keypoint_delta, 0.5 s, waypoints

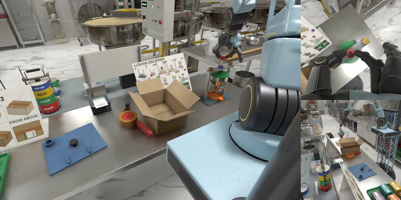R 443 354 1001, 12 87 47, 98 -2 -21, 22, tips 0 -25 176, 30 100 174, 0 20 177, -30 99 174. Camera 1470, -1 56 83, 100 3 0

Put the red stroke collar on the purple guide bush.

R499517500514498498485499504t500503499i500502499m500494498r500502499
